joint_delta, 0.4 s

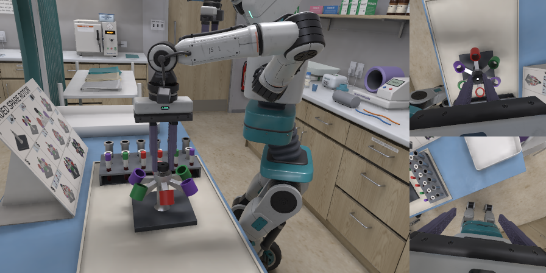R joints 146 1 -96 78 -34 98 -102, 299 58 351, 0 0 -100, 0 -100 0, 128. L joints 27 126 -42 98 120 -77 105, 265 600 142, 0 1 -100, 85 52 0, 28. Torso joints 332. Base. Camera 13 1221 486, 22 -90 -37, -96 -26 6

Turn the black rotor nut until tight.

R500500500501500499500500 L580455488503441447033472 B500500500
